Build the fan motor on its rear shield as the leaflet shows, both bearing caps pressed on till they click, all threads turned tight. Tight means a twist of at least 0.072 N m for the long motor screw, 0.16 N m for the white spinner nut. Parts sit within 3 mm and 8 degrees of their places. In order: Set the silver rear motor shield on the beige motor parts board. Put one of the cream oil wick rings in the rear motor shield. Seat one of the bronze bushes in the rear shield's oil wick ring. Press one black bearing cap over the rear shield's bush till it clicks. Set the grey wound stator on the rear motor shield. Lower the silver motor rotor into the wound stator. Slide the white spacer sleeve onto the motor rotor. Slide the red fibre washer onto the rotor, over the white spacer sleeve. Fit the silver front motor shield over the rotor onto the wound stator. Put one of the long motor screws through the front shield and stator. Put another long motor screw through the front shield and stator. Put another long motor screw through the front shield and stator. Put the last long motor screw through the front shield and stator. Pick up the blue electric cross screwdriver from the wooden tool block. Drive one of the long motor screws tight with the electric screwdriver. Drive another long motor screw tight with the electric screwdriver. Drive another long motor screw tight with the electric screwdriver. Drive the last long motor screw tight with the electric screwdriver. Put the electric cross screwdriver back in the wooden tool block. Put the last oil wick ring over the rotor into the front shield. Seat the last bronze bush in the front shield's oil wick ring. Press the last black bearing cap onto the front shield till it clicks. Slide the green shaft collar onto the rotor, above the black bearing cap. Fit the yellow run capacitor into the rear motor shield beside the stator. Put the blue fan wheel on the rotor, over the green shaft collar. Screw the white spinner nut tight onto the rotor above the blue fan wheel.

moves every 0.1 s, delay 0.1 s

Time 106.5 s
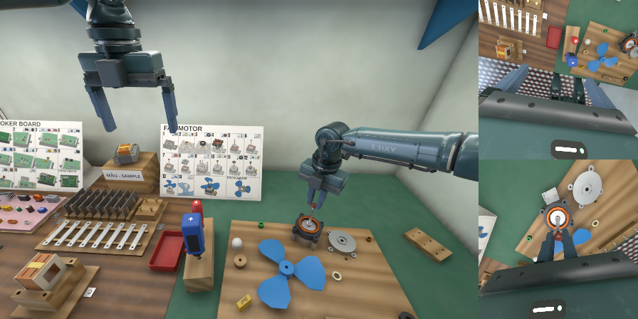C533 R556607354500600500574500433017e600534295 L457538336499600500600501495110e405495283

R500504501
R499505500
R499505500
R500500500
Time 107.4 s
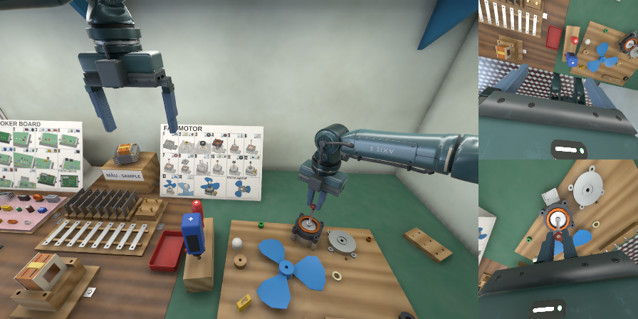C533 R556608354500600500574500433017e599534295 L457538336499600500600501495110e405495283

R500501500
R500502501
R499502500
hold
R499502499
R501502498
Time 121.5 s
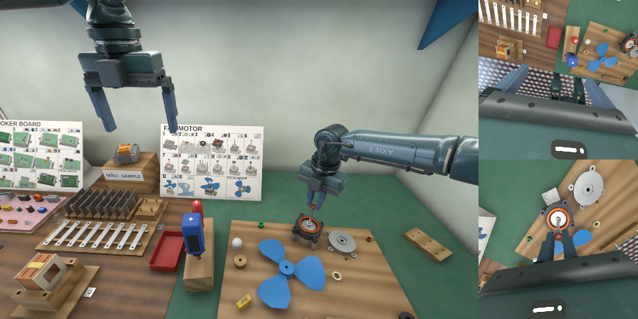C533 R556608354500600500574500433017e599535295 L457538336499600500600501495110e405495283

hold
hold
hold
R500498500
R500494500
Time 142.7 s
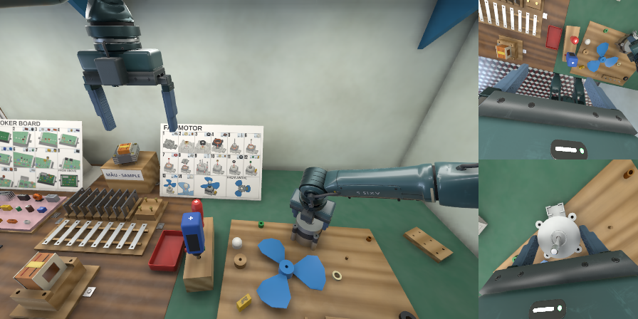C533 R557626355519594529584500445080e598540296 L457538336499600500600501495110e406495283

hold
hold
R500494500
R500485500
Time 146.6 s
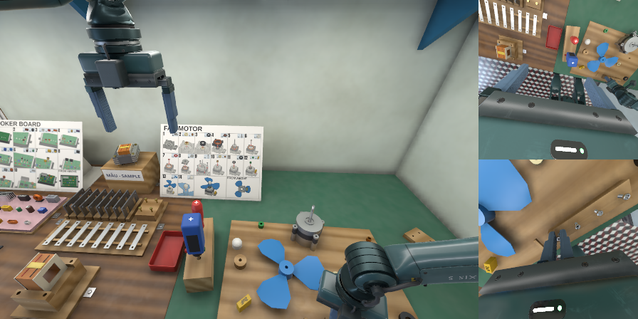C533 R555634293500600500589500455008e620545277 L457538336499600500600501495110e405495283

hold
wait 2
R500490500
R500480501
R499473504500499500500e502484497 Le500500499
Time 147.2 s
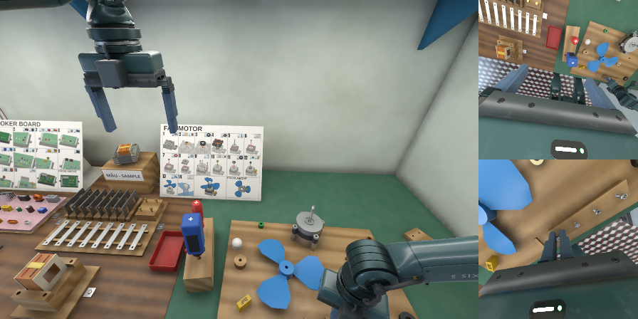C533 R555630293500600500589500455008e621543276 L457538336499600500600501495110e405495283

R497471510500497500500
R493477526500493500500
R490485542499488500500
R488489550499486500500
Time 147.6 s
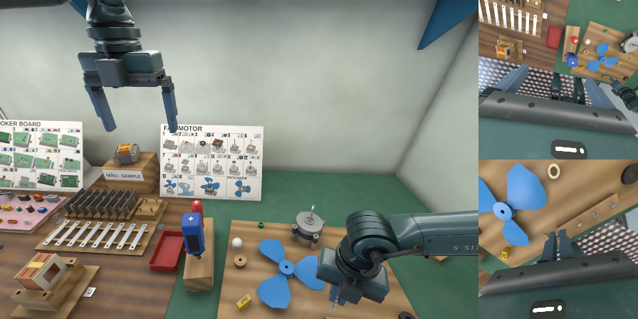C533 R553621301500600500592500462008e620538277 L457538336499600500600501495110e405495283

R488489551500486500500e478492522
R488489551501486501500e475492522
R487490551501485501500e475497521
R488490551500485500500e474499520
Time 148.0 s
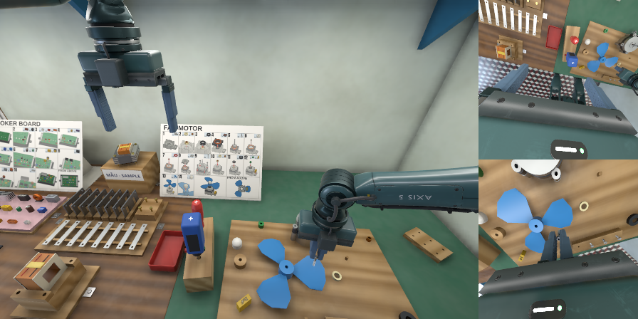C533 R548617323500600500598500482008e610535287 L457538336499600500600501495110e406495283

R488490551500485500500
R488489551500485500500
R488490550501486500500
R489491549501486500500
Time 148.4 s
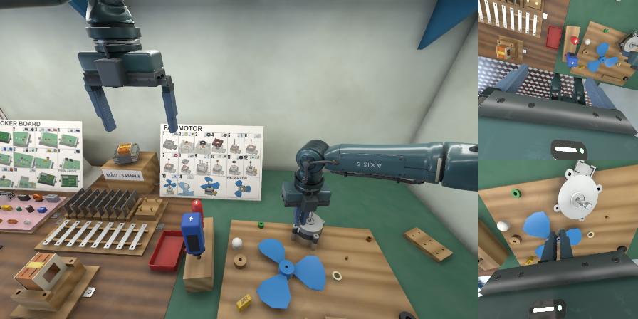C533 R542612348500600499600500507008e594536298 L457538336499600500600501495110e406495283

R490493546501487500500
R493503532501491501500
R497513515501496500500
R501514504
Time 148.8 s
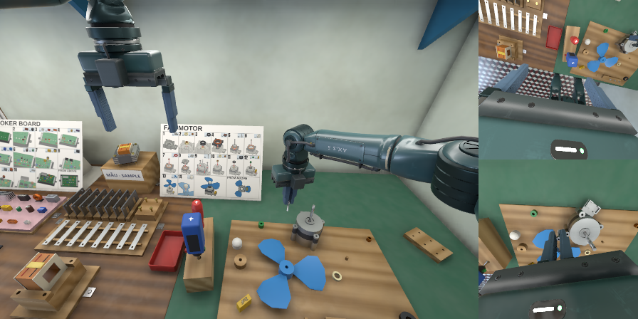C533 R539613362500600500598500520008e582540303 L457538336499600500600501495110e406495283

R501509501
R501504500500500500500
R500501500
hold
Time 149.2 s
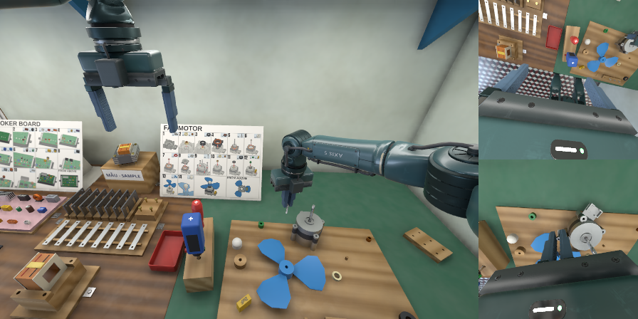C533 R539616362500600500598500521008e581541303 L457538336499600500600501495110e406495283

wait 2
R508501503
R517503506
R526504508
R529504509
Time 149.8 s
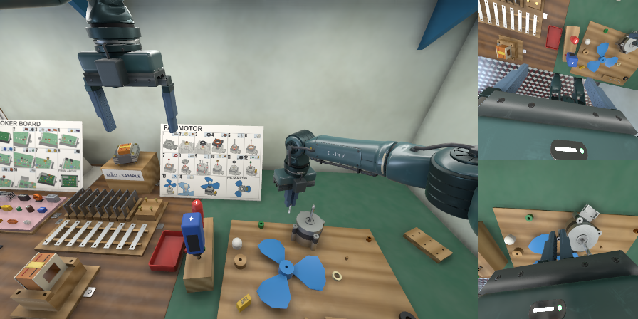C533 R544616364500600500598500521008e583542302 L457538336499600500600501495110e406495283

R526506508
R518507506
R509506503
R503505501
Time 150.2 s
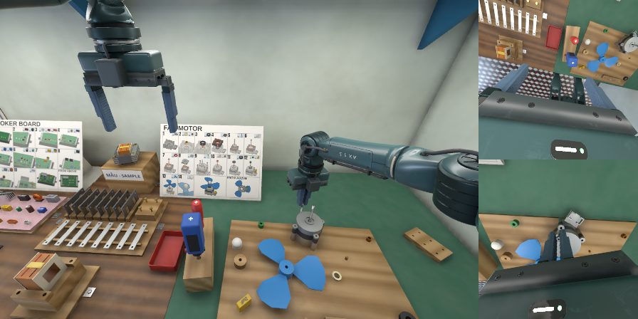C533 R554619367500600500598500521008e585544302 L457538336499600500600501495110e405495283

R500504500
R499503500
hold
hold
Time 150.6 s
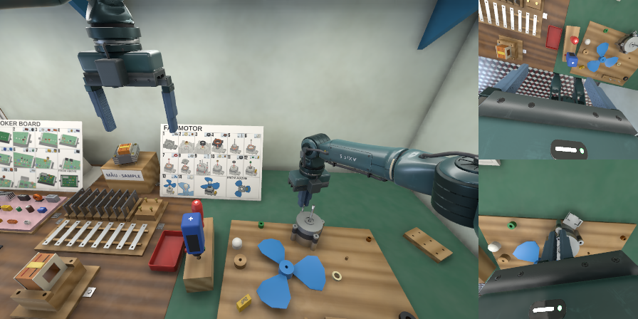C533 R554620367500600500598500521008e585545302 L457538336499600500600501495110e406495283

hold
R500500500
R500501500
R500502500
R500504500
R500504500
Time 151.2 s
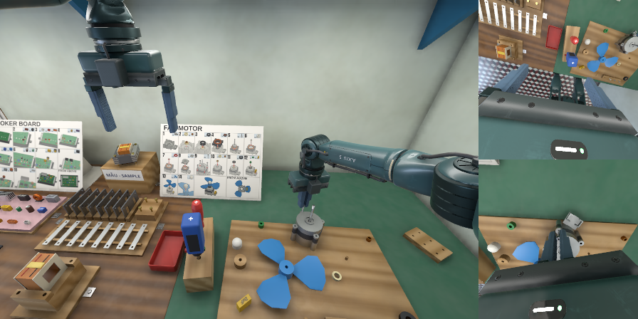C533 R554622367500600500598500521008e585546302 L457538336499600500600501495110e406495283

R500504500
R500504500
R500505500
R500505500
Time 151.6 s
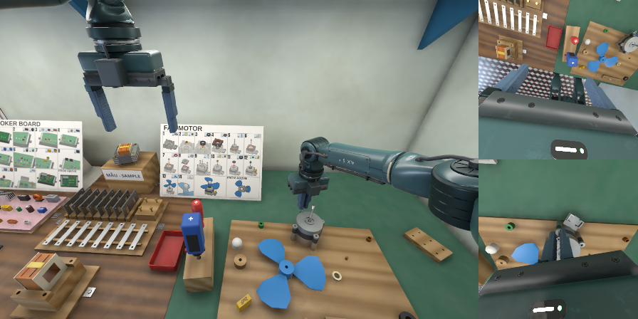C533 R554623367500600500598500521008e585546302 L457538336499600500600501495110e406495283

R500504500
R500504500
R500504500
R500505500
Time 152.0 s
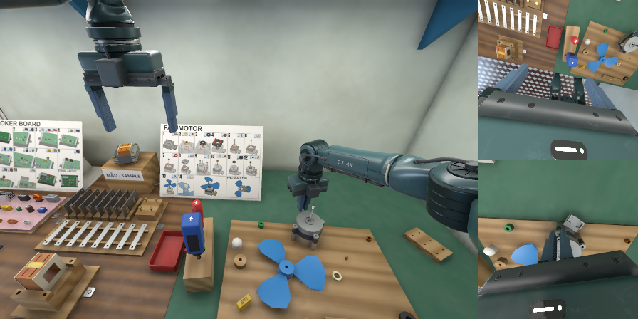C533 R554625367500600500598500520008e584548302 L457538336499600500600501495110e406495283

R500504500
R500504500
R500504500
R500504500
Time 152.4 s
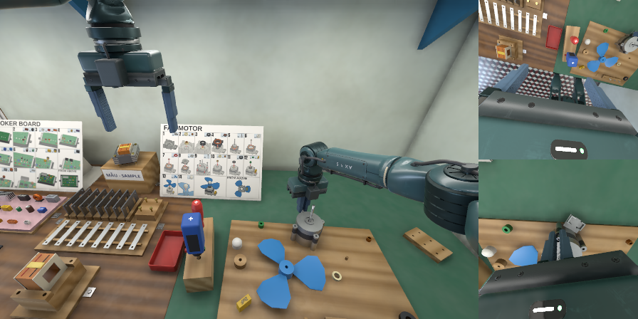C533 R554627367500600500598500521008e584548302 L457538336499600500600501495110e406495283

R500504500
R500503500
R500500500
hold
